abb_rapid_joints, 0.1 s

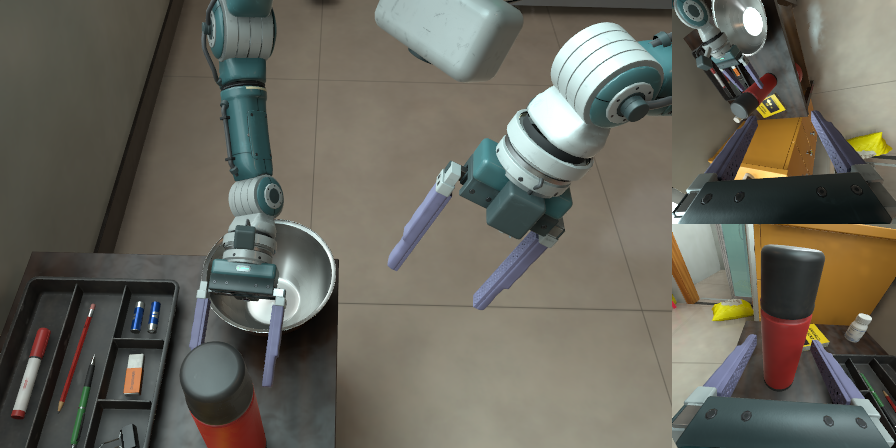R joints -12 18 -16 71 59 21 144, 377 -261 158, 94 -8 -32, -8 -100 0, 80. L joints 72 18 -72 97 70 -79 61, 370 -37 382, 17 -38 -91, 25 91 -34, 80. Torso joints 408. Camera 680 -139 876, -60 0 -80, -2 100 2
T_ROB_R: MoveAbsJ [-12.1,18.0,-16.1,70.7,58.9,21.2,144.3], vmax, fine, tool0;
T_ROB_R: g_MoveTo 80.0;
T_ROB_L: MoveAbsJ [71.8,18.4,-71.5,97.0,70.4,-79.4,61.0], vmax, fine, tool0;
T_ROB_L: g_MoveTo 80.0;
Set_torso [408.0];

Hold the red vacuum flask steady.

T_ROB_R: MoveAbsJ [-4.0,18.8,-21.3,61.0,57.4,23.3,150.2], vmax, fine, tool0;
